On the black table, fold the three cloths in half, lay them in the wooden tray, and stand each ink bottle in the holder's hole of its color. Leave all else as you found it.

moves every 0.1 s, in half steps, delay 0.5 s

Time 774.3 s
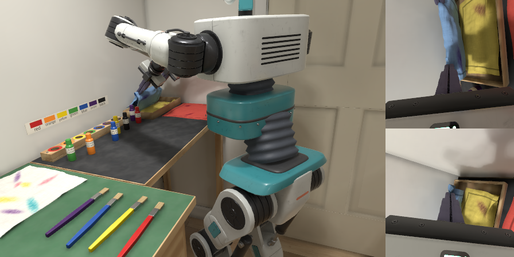C520 R448578627445568549564571473002e555516572 L430578585446568550565571472002e440505487

R504506498500500497500 L504508498
L503504500498500499500
hold
R500500500
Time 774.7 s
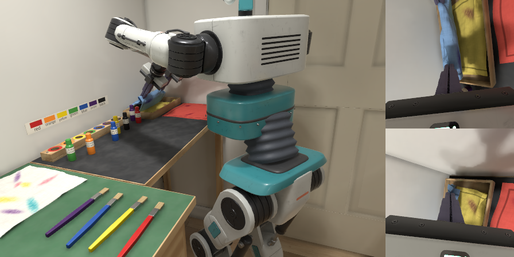C520 R451582626450573547569566470002e555516573 L433582584451573548569566470002e440505487

hold
hold
R501502498498500499500 L501502498
R504506498497500497500 L504504498500500497500
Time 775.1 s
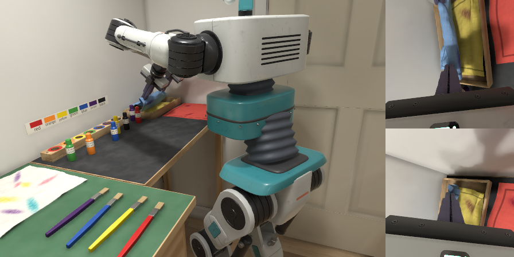C520 R452582626451573547569566470002e555516573 L433583584451574547569565470002e440506487

R509512495497500495500e497492497 L508510496498500493500
R514516493496500492500e500492497 L514516493496500492500
R519520490496500489500e500502500 L519522490496500489500
R525528489493500486500e500508500 L523526491496500486500
R525530489491500485500e494508498 L525530489494500485500
R525530489493500484500 L525530489491500485500
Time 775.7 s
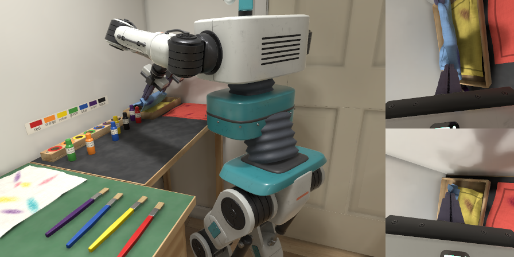C520 R453584625453576545571563469002e555516572 L435584583454576546571563469002e439507487

R526530488493500484500 L525530489493500484500
R525528489493500484500 L525528489493500484500
R520524491494500485500 L519524490493500486500
R516520493496500489500 L515518494496500489500
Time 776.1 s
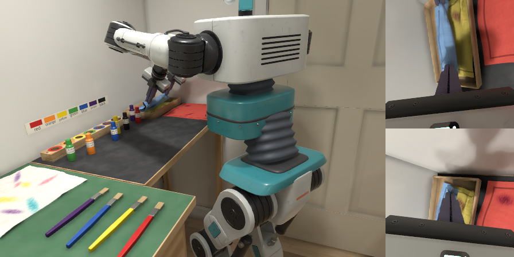C520 R458590623461582541577554466002e554517572 L440590581462581543577554467002e438509487

R511514496496500492500 L511512496498500493500
R507508498 L507508498498500496500
hold
hold
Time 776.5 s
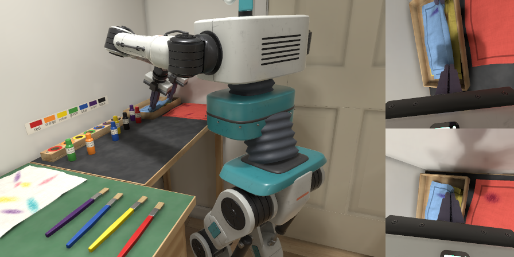C520 R462595621469587538582544464002e552518571 L444595579470587539582545464002e438512487

L500500500
hold
hold
R499500502
